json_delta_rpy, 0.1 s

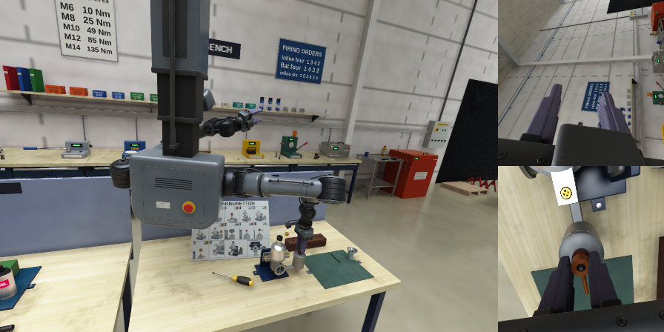R 169 -561 144, -1 0 -100, 93 36 -1, 21. L 345 -284 776, 66 -68 31, 45 3 -89, 46. Base. Camera -848 -267 841, 96 1 -27, 3 -100 9

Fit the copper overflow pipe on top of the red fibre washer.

{"right": {"position": {"x": 0.1, "y": 0.0, "z": -1.9}, "grip": 0.16}}
